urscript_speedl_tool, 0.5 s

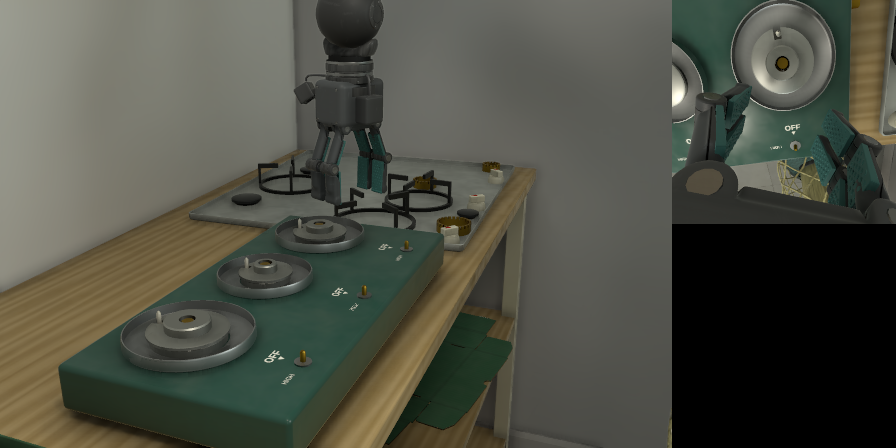R 15 269 960, -1 100 0, 75 1 66, 74. Camera 417, 0 32 95, 100 1 0

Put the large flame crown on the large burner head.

speedl(in_tool([0.037, 0.225, 0.021, 0.01, 0.01, 0.71]), a=5)
rq_move(88)
